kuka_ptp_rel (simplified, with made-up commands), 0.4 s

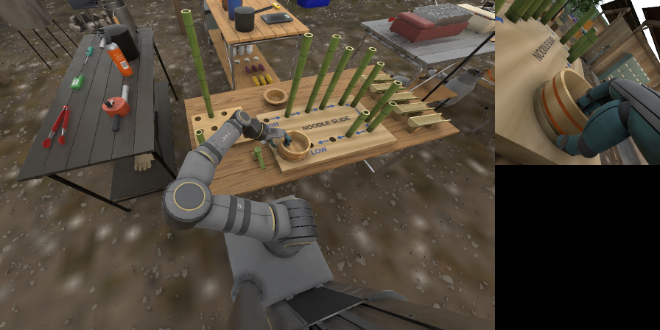R joints -78 65 -89 122 11 59 86, 367 -112 62, -8 -32 -95, -22 -92 33, 30, tips 12 18 104, 18 60 106, 4 60 105. Torso joints 356. Base. Head -17 59. Camera 5 139 593, 50 -15 -85, -29 -96 0

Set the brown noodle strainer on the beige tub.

PTP_REL {A1 -1.68, A2 -2.83, A3 -5.68, A4 -1.56, A5 -3.07, A6 1.97, A7 -3.77}
GRIP(30.1)
